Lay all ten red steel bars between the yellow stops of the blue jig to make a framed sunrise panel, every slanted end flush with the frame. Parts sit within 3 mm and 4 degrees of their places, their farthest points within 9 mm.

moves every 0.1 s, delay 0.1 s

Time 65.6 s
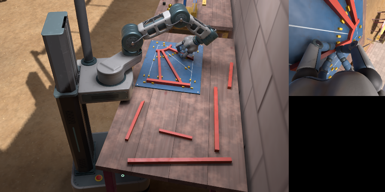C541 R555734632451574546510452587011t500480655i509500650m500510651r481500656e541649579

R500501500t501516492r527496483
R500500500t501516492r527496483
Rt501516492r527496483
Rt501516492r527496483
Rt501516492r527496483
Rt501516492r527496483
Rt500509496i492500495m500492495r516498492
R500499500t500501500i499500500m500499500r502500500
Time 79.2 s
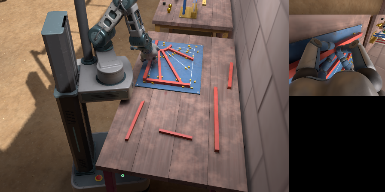C541 R509732614516572567580451534011t500477655i510500649m500508649r479500656e477621564

R501502500t501522488r537497473
R500501500t501522488r537496473
Rt501522488r537496473
Rt501522488r537496473
Rt501522488r537496473
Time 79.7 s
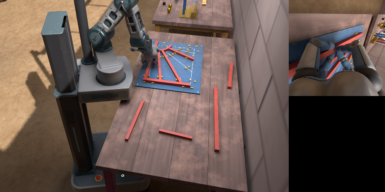C541 R509733613516572567580451534011t500477655i510500649m500508649r479500656e478622564

Rt501522488r537496473
Rt501517492i484500489m500484489r529497481
Rt500506498i494500497m500494497r511499495
R500498501t500499500i501500500m500501500r499500500
Rt500497500i503500500m500503500r497500500
R500497500t500497499i503500499m500504499r497500499
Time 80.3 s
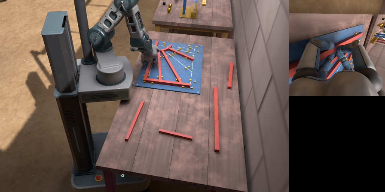C541 R509733613516572567580451534016t500475656i512500650m500510650r477500656e478621564

R500495500i502500499m500502499
R500493499i501500500
R500489499
R501485499t500499501i508500504m500510504r496500501
R509482498499500500500t500497502i512500506m500514507r495500502
